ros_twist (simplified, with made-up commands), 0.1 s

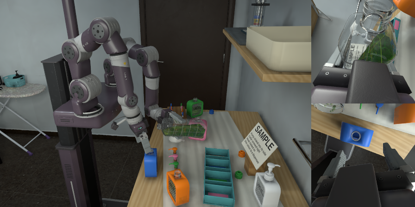R 304 -219 173, 22 7 -97, 54 -84 6, 94. L 457 -131 210, 71 -70 -9, -18 -6 -98, 72. Base. Camera 518 -1069 742, -16 90 -40, 99 17 -3

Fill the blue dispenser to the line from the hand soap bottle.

right_twist: {linear: {x: 0.000, y: 0.000, z: 0.000}, angular: {x: 0.00, y: 0.00, z: 0.00}}
right_gripper: {position: 0.094}
left_twist: {linear: {x: -0.046, y: -0.139, z: -0.112}, angular: {x: -0.03, y: 0.02, z: -0.50}}
left_gripper: {position: 0.063}
cmd_vel: {linear: {x: 0.000, y: 0.000}, angular: {z: 0.00}}
